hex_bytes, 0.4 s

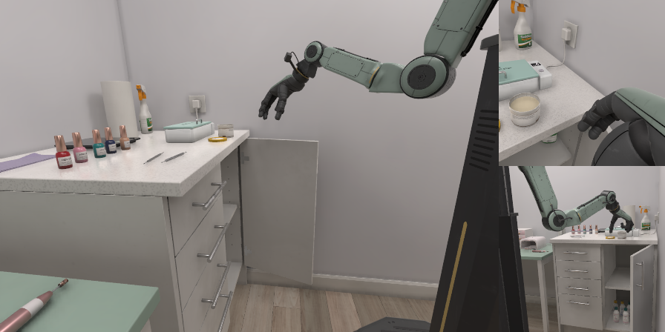R 80 56 959, -38 91 -18, -42 0 91, 92, tips 19 0 149, 31 112 150, 8 112 150, -14 48 80. Camera 527, -1 26 97, 100 3 0

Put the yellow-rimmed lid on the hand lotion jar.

C658E096E8415C575D336800800800800800800800800800800800800
